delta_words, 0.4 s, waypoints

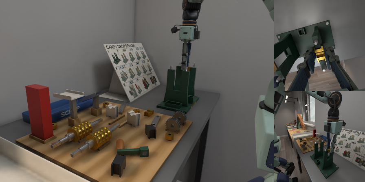R 240 137 948, 0 100 1, 49 -1 87, 23. Base. Camera 312, 1 28 96, 100 -3 0

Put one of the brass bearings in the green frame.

R down 44 tipaway 0 close 11 B500500500
